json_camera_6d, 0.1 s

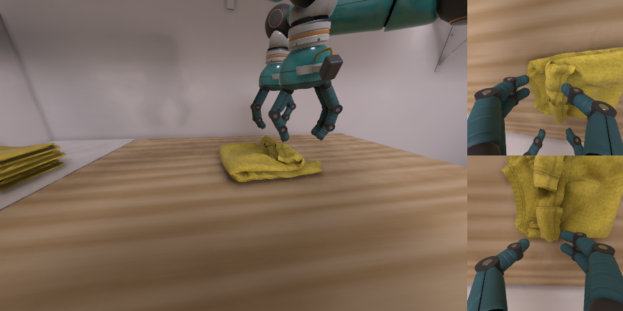R 112 -96 455, 0 94 33, -98 7 -19, 50, tips 0 -34 146, 12 32 147, -12 33 147. L 141 -48 323, 14 87 47, -99 12 7, 50, tips 0 34 145, 12 -33 147, -12 -33 147. Base. Head -18 20. Camera 155, 0 -94 -34
{"right": {"position": [0.112, -0.096, 0.455], "rotation": [0.207, 0.327, -0.922, -0.978, 0.070, -0.195], "gripper": 0.050, "thumb": [0.000, -0.034, 0.146], "index": [0.012, 0.032, 0.147], "middle": [-0.012, 0.033, 0.147]}, "left": {"position": [0.141, -0.048, 0.323], "rotation": [-0.002, 0.470, -0.883, -0.990, 0.125, 0.069], "gripper": 0.050, "thumb": [0.000, 0.034, 0.145], "index": [0.012, -0.033, 0.147], "middle": [-0.012, -0.033, 0.147]}, "base": [0.000, 0.000, 0.000], "head": [-0.315, 0.351]}

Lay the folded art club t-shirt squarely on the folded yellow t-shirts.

{"right": {"position": [0.107, -0.096, 0.454], "rotation": [0.207, 0.327, -0.922, -0.978, 0.071, -0.195], "gripper": 0.050, "thumb": [0.000, -0.034, 0.146], "index": [0.012, 0.033, 0.147], "middle": [-0.012, 0.034, 0.147]}, "left": {"position": [0.136, -0.048, 0.322], "rotation": [-0.003, 0.470, -0.882, -0.990, 0.124, 0.069], "gripper": 0.050, "thumb": [0.000, 0.035, 0.145], "index": [0.012, -0.033, 0.147], "middle": [-0.012, -0.033, 0.147]}, "base": [0.000, 0.000, 0.000], "head": [-0.316, 0.353]}
